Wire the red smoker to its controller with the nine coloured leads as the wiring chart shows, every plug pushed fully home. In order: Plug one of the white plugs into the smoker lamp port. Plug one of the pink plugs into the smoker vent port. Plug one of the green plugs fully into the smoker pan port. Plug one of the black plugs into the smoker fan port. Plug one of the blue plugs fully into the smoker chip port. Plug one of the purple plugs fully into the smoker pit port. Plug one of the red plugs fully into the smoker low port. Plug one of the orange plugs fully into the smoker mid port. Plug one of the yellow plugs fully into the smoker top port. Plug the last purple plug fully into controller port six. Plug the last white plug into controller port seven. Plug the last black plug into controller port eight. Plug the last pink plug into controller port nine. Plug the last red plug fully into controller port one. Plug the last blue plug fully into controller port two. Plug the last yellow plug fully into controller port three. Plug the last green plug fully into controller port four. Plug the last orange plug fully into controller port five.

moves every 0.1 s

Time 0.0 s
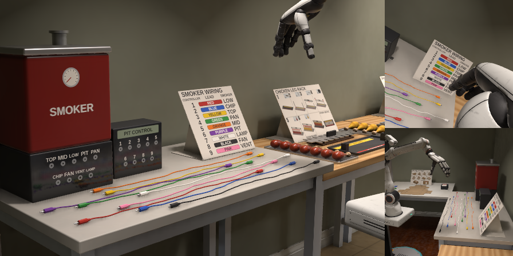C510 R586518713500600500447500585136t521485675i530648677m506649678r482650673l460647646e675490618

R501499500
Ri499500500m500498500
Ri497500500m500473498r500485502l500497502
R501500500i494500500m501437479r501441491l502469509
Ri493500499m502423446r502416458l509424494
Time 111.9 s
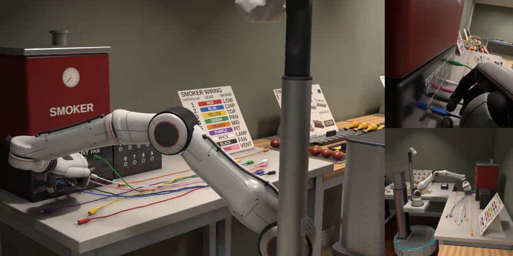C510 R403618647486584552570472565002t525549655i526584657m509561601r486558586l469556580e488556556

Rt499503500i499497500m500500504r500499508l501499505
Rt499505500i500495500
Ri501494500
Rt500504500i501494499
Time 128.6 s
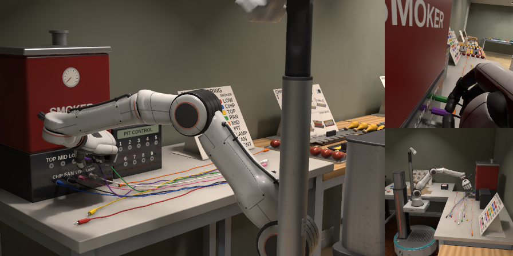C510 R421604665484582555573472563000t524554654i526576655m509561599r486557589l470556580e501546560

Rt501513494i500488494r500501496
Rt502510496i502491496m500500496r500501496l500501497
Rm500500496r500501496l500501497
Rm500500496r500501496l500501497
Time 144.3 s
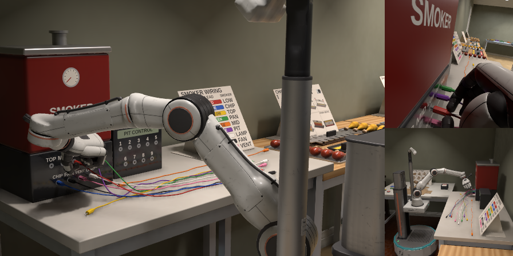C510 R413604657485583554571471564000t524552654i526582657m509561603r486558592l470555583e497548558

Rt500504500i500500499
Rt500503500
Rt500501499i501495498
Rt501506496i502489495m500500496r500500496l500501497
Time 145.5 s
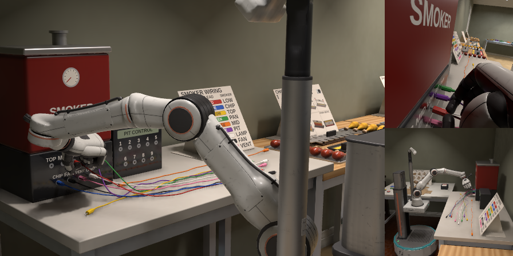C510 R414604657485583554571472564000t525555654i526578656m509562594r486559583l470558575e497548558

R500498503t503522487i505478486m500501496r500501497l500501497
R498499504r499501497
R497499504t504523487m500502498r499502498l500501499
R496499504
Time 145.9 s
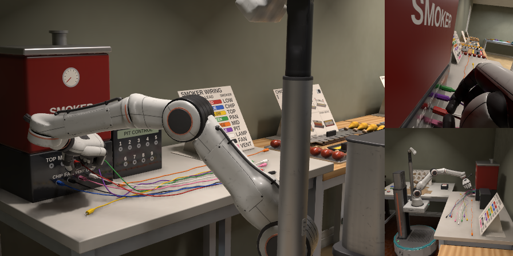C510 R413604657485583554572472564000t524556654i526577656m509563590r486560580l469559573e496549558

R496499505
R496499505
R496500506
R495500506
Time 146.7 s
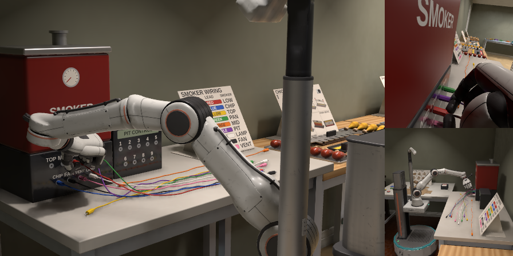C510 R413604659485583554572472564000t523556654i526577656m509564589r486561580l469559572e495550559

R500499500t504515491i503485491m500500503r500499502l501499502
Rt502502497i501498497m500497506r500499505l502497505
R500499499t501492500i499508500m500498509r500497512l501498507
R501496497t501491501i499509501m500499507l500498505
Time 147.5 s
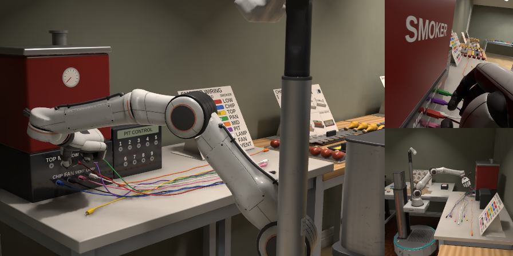C510 R415598654484583554571471564007t524546655i525587657m509561601r486557593l469556581e499546556

R531485479498494500500i500499500m500500503l500500502
R530495495496486501500m500500503l500500502
R525505512494479501500m500501503l500500502
R521511521494477501500
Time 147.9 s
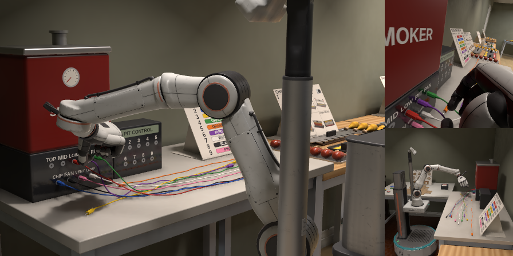C510 R426597651474585546557475579005t524547655i525587657m509561604r486557594l469556584e519533550

R520510522494476501500l501499501
R521509522494476501500
R521509522494477502500
R517507518495480502500
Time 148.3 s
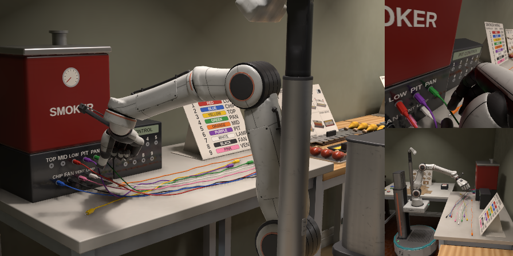C510 R433602659459588525525484595006t524547655i525587657m509562605r486557594l470555585e533528549

R514505516496484502500
R512504515497486502500
R511504513498487501500
R510504512498489501500
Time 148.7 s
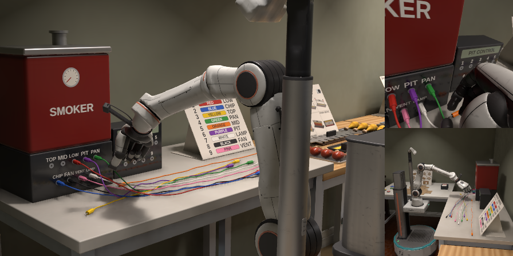C510 R437605664454588511503489599005t524547655i525587657m509562605r486557594l470555585e537528550

R509503512498490501500
R509503512498490501500
R509503511498491501500
R509504511498490501500
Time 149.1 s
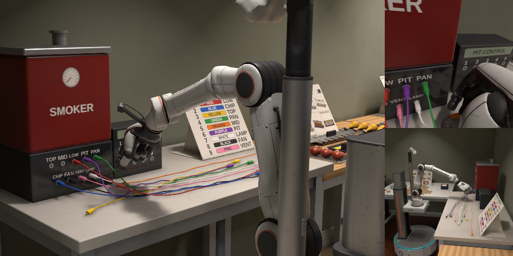C510 R441607668452588500488493599005t524547655i525587657m509562605r486557594l470555585e537529555

R509505512498489501500
R509504512498489501500
R508505511497489501500
R508510515496486502500
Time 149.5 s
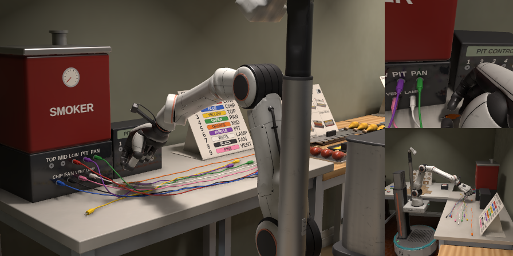C510 R444609672452587489471496596005t524547655i525587657m509562605r486557594l470555585e536531562

R509517521496482502500
R506522522496485502500
R499524517498492502500
R495521510499497501500
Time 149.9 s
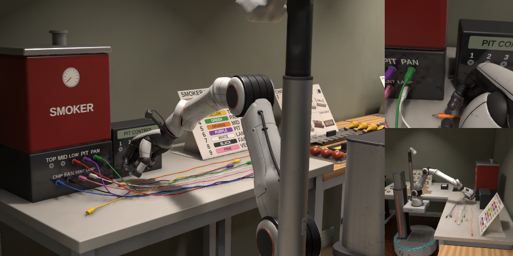C510 R446618680455586475451500587005t524547655i525587657m509562605r486557594l470555585e533539578

R496514505
R498507503
hold
hold
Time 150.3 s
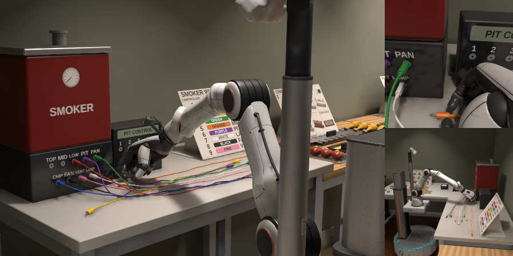C510 R444622682454585474451500587005t524547655i525587657m509562605r486557594l470555585e532541581

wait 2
R500499499
hold
R500499499
R500499499
hold
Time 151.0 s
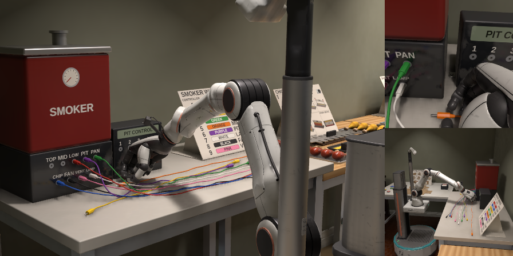C510 R444622682454585474451500587005t524547655i525587657m509562605r486557594l470555585e532541581

hold
R499500500
R497502501501499500500
R495506502500497500500
R494508503500497500500
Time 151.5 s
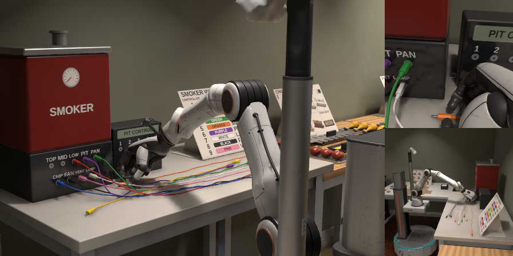C510 R443624683455585474450500586005t524547655i525587657m509562605r486557594l470555585e531543583

R495509503
R497507501
R499506500
R499503500i500499500
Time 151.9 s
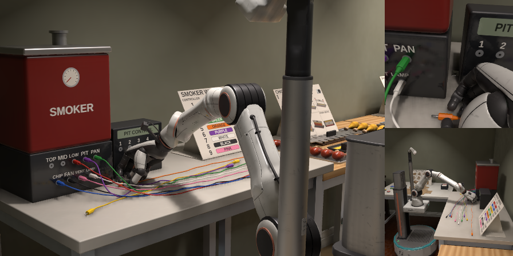C510 R441627684455585473448500586005t525547655i525586657m509562605r486557594l470555585e530544585

hold
R500503499
Rt499500500
hold
Rt499502500i500497500
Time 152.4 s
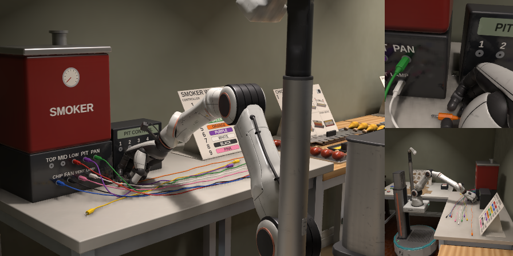C510 R441627684455585474449500586005t525547654i525586656m509562605r486557594l470555585e530545585

R500502499t499505500i500495500
R500501499
R501500499i500495500
R501500499t499498500i500500501
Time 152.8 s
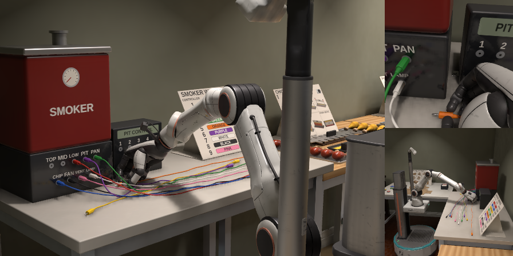C510 R441627684455585473448500586000t525551654i526581657m509562605r486557594l470555585e530545585

Rt500501499i501498499m500500499r500500499l500500499
Rt500504498i501495497m500499495r500500496l501501497
Rt500507497i501493496l501501496
Rm500500495r500500496l501501496
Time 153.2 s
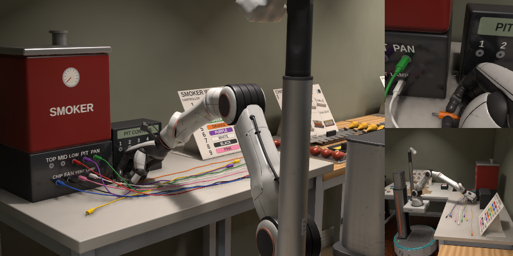C510 R441627684455585473448500586000t525551654i526579655m509561601r486557591l470556582e530545585

Rt500508498i501494498m500500495r500500496l501501496
Rt500508497r500500496
Rm500500496r500501496l500501497
Rt500508497i501493497m500500496r500501496l500501497
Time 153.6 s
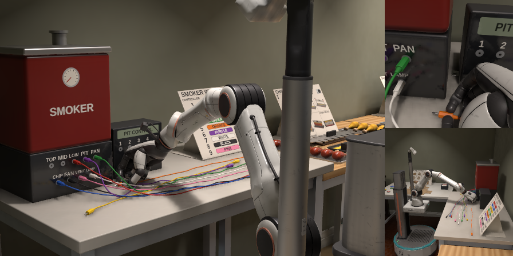C510 R441627684455585473449500586000t525552654i526579656m509561596r486557586l470557577e530545585

R501498499m500500496r500501496l500501497
R501496499m500500496r500501496l500501497
R502491499t500507497i501494498m500501497l500501497
R504483498t500504498i500497499m500501497r499501497
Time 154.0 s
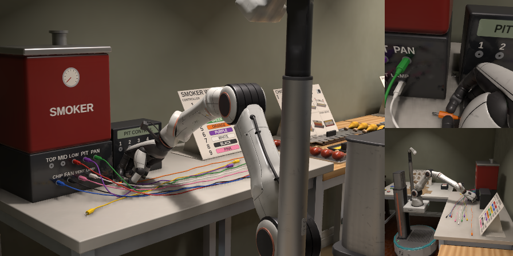C510 R441626684455585473449500586000t525552654i526579656m510562591r486558581l469559573e530544584

R506475496t500503498m500502499r499502499
R508467493501502500500
R509461489501505501500t501504498m500501501l500500501
R509455485501507501500t501505498i501496498r500501500
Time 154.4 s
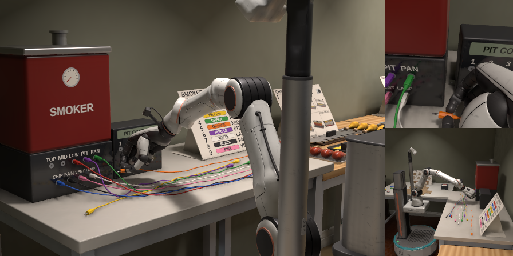C510 R444613681453585476452498588000t525551654i526579657m510564590r486560580l469559573e533539577

R507453483502509500500t501506498i501495498m500500499r500501499
R502462481503513499500t501507497i501494497l501500499
R496475479503516499500t501508497
R492484479503516499500i501493496
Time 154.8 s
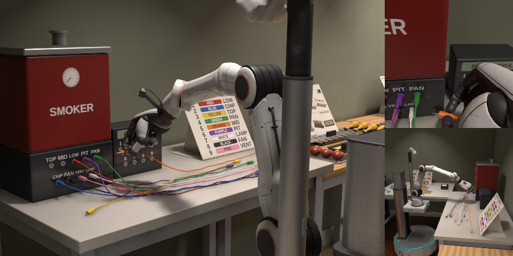C510 R445597674450586489470495595000t525552654i526579656m510564589r486561580l469559572e538530561

R492490483503513499500t501509496
R492495486503511499500
R491498487502511499500
R491497486502511499500
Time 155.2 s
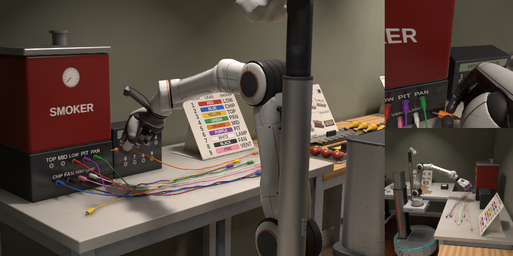C510 R441594668449586502489492599000t525552655i526579656m510564589r486561580l469559572e540528552

R491497486503511499500
R491498487503511500500
R491499487502511500500
R491498487502512499500
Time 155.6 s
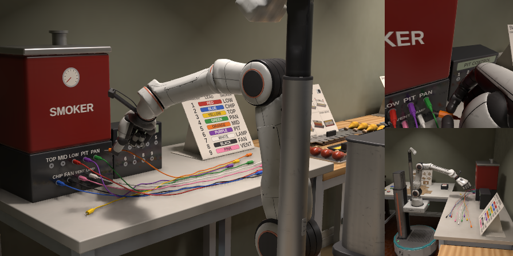C510 R438594663450586514507488599000t525552655i526579656m510564589r486561580l469559572e540527547

R489497484503514499500
R486497481504517499500
R485497480505519499500
R483497478505522499500
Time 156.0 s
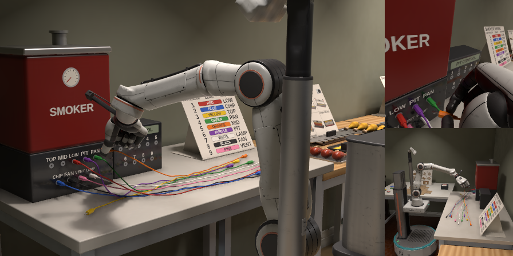C510 R433592657457585530531483593000t525552655i526579656m510564589r486561580l469559572e536527546

R479498476505524499500
R475503475505524498500
R471509476504523498500
R468517480503520497500
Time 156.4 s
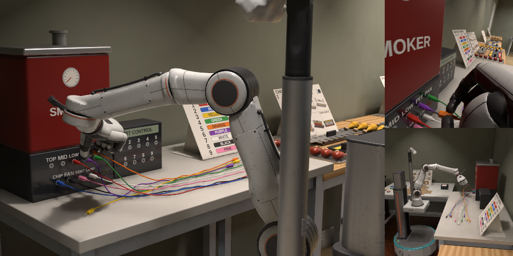C510 R423592648472582550561476575000t525552655i526579656m510564589r486561580l469559572e518533549

R469523486502516497500
R475524496501510498500
R483519504500505499500
R492512506500501500500
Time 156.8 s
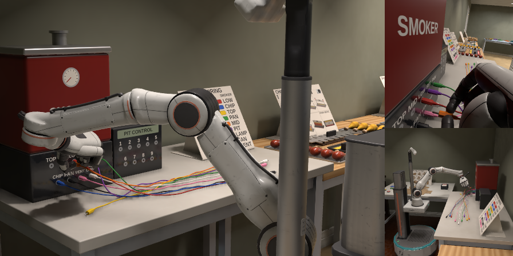C510 R413601645484582555573472563000t525552655i526579656m510564589r486561580l469559572e498545553

R496507504
Rt501508496i501494498
Rt500505497i500496499r500501499
R502499500t500504498i500497500r500501500
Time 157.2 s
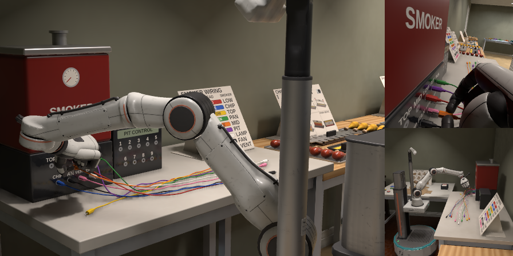C510 R411603646483582555572472563000t525552654i526579657m510564589r486561580l469559572e497547553

Rm500500501r500500501l500500501
Rm500500502
Rl501500501
R502499501
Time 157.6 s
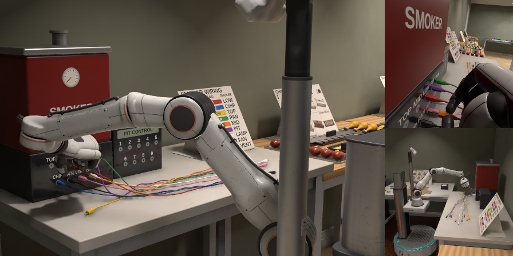C510 R411603647483582555572472563000t525552654i526579658m510564591r486561581l469559573e497547553

hold
hold
hold
R499498501
R497498503499501500500
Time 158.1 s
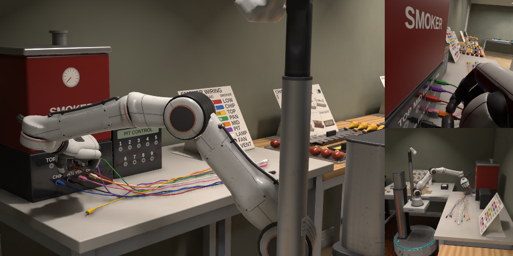C510 R411603647483582555572472563000t525552654i526579658m510564591r486561581l469559573e497547554

R493498506499501499500
R490498508499501498500
R491497507
R494498506i501496497
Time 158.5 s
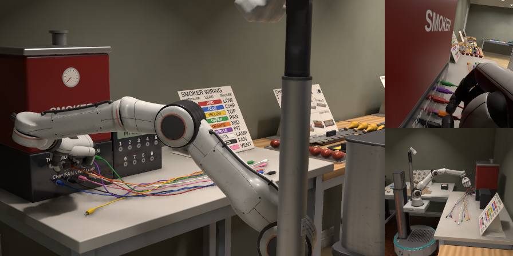C510 R407602650486583554573472562000t525552654i526579658m510564591r486561581l469559573e492552556

R497498504t501505498i501495497
R498499503t501504498i501496498
R498499503
hold
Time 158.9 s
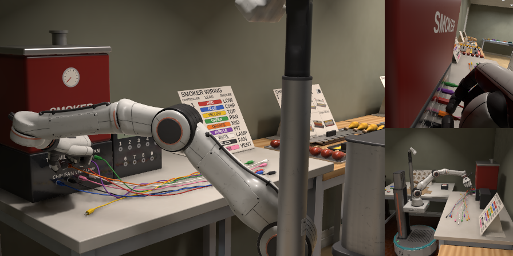C510 R405602652486583554573472562000t525552654i526579657m510564591r486561581l469559573e490554557

R500499501
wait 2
Rt501505498i501495498m500500499
Rt501507497i501493497
R501499501t502511495i502490495
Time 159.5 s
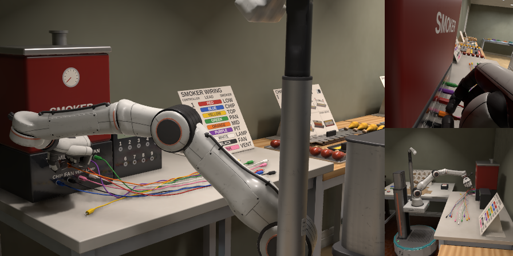C510 R405602652486583554573472563000t525552654i526579657m510564590r486561581l469559573e490555557

R500499502t502513494i502488493r499500499
R499499503i502487493l500500499
R499499503t502514494m500500499
R499499503r500501499
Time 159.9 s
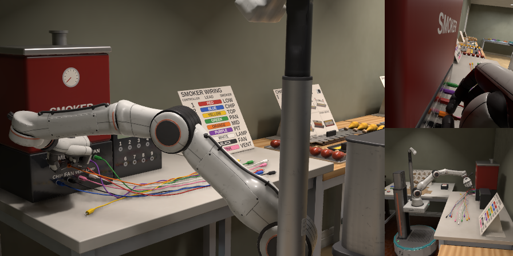C510 R404602652486583554573472563000t524553654i526579657m510564590r485561580l469559573e489556558

R499499503t503514493
hold
hold
R501499501t502510495i502490494
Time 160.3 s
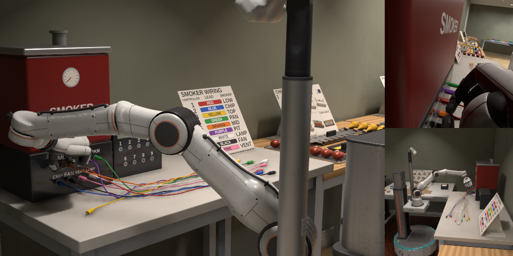C510 R404602653486583554573472563000t524553655i526579657m510564589r486561580l469559572e489556558

R502499500t501504498i501496498
R502499499t500499500i500501500
R503499498t500498500
R504500497t500498500i500503500
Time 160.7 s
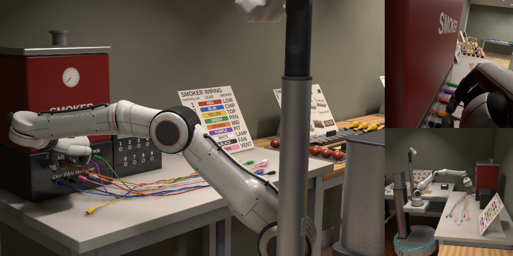C510 R404602652486583554573472563000t525551655i526580657m510564589r486561580l469559572e489555558

R506501495t500497500
R506503495t500497500i499503500
R506503496t500499500
R504502498
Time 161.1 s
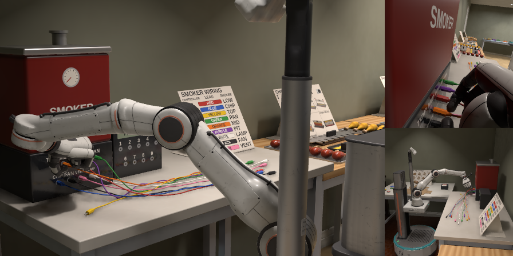C510 R406604650486583554573472563003t524549655i525584657m510564589r486561580l469559572e491553556

Ri500501500m500499507r500500504l500499502
Ri500501499m499499508r500496508l501497508
Ri500500499m499500508r500498505l501498505
Rt500503500i501496500m499499511r500497510l501498509
